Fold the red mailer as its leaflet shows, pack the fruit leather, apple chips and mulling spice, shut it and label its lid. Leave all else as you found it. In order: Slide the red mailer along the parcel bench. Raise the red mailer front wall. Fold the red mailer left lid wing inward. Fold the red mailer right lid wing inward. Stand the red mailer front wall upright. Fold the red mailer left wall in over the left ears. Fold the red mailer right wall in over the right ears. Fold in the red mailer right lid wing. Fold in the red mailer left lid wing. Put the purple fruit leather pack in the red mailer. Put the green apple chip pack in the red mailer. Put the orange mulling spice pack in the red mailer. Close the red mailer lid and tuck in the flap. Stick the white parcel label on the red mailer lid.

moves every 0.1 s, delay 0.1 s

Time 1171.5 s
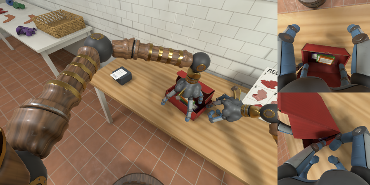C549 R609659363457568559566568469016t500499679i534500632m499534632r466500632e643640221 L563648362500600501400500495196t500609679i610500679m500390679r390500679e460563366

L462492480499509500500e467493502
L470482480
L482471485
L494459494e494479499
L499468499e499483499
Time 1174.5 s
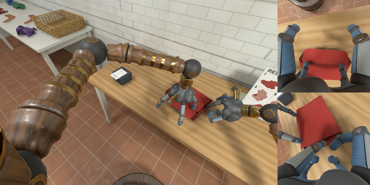C549 R610658363457568559566568469016t500499679i534500632m499534632r466500632e644640222 L558654361500600500400500503190t500609679i610500679m504400681r390500679e455567367

Re500501505 L486489503500508502500m492480493
Rt500514491 L491472505501508502500m494484494
Rt500514491 L500460506
L514469513m501500500
L528484523m504510504
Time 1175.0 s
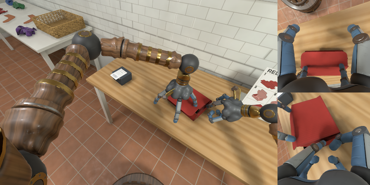C549 R610658363457568559566568469016t500499680i534500632m499534632r466500632e644640221 L554648362501600501401500512196t500609679i610500679m496380675r391501679e451560367

L523502518m504511505r498498500
L507516504m503509503r496495499
L495522496
Rt500516490 L493524495m501502501r496493499e495511501
L495525496r496492499e498512500
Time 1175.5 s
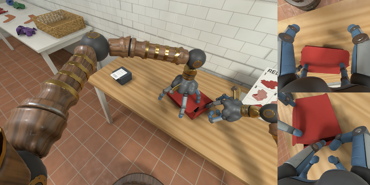C549 R609658363457569559566568469017t500498680i534500632m499534632r466500632e644640222 L561647368499600501401499511196t500609679i610500679m500390679r392505679e458562367

Rt500516490e500500505 L496524496e498514500
L498520497r496491498e500511500
Rt500516490 L499514499m501501500
L499509500r499497499
L499509500r500498500
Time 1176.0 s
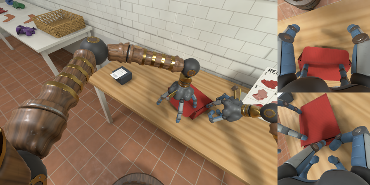C549 R610658363457568559566568469017t500498680i534500632m499534632r466500632e644640222 L560656367501600501401501511196t500609679i610500679m500390679r388498678e456566367

R497509500t500516490 Lr501499500
R496503500 Lr502500501
R497495500t500516490 L499500499m500501501
R498487499 L498491498r502500501
R501480496t500502498 L492479493
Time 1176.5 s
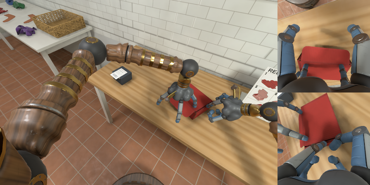C549 R609657362457570557567567468007t500508674i534500632m499534632r466500632e645639223 L559656366503600502401502511196t500609679i610500679m500390678r389498678e455566366

R503476491t500490507e509485499 L483470485r501501501e489482501
R502482492t500487508 L483477486m500501500r501502500e488486501
R500492496t500490506 L491491494e498495500
Lr500501500
hold
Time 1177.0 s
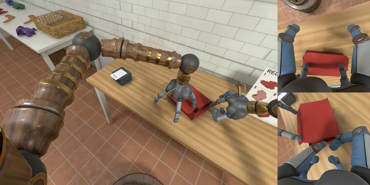C549 R610649360458571557567567468013t500502678i534500632m499534632r466500632e648635222 L554647362500600501401500512196t500609679i610500679m500391679r391500679e451561367

hold
hold
R498499499
R497499499 L498500498m499499500
hold
